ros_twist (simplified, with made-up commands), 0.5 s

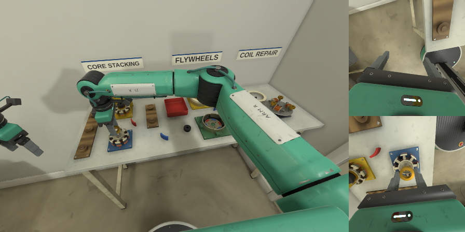R 539 192 893, 0 0 -100, -100 -8 0, 41. L 462 475 911, 0 0 -100, -32 -95 0, 97. Base. Camera 136 -8 1323, 72 -10 -69, -13 -99 0

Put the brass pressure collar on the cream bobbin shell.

right_twist: {linear: {x: 0.005, y: -0.006, z: -0.034}, angular: {x: 0.00, y: 0.00, z: 0.00}}
right_gripper: {position: 0.036}
left_twist: {linear: {x: 0.000, y: 0.000, z: 0.000}, angular: {x: 0.00, y: 0.00, z: 0.00}}
left_gripper: {position: 0.097}
cmd_vel: {linear: {x: 0.000, y: 0.000}, angular: {z: 0.000}}
